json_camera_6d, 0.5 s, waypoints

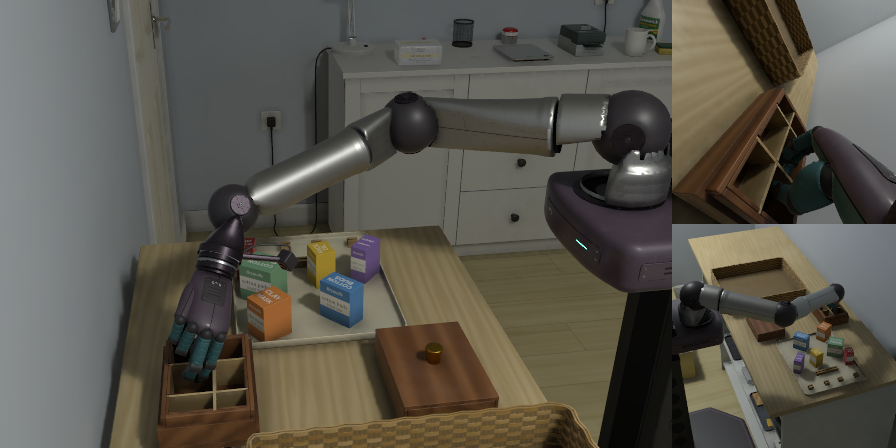R -205 207 1105, -41 86 31, 16 40 -90, 12, tips 15 34 124, 24 60 125, 7 60 125, -10 42 57, -22 41 52. Base. Camera 725, 0 -90 -45
{"arm": {"position": [-0.205, 0.207, 1.105], "rotation": [0.899, 0.318, 0.302, 0.159, 0.404, -0.901], "gripper": 0.012, "thumb": [0.015, 0.034, 0.124], "index": [0.024, 0.060, 0.125], "middle": [0.007, 0.060, 0.125], "ring": [-0.010, 0.042, 0.057], "little": [-0.022, 0.041, 0.052]}, "base": [0.000, 0.000, 0.000]}

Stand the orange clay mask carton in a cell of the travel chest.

{"arm": {"position": [-0.201, 0.181, 1.097], "rotation": [0.897, 0.310, 0.316, 0.177, 0.403, -0.898], "gripper": 0.038, "thumb": [0.015, 0.016, 0.124], "index": [0.024, 0.077, 0.125], "middle": [0.006, 0.078, 0.125], "ring": [-0.010, 0.040, 0.063], "little": [-0.021, 0.039, 0.057]}, "base": [0.000, 0.000, 0.000]}
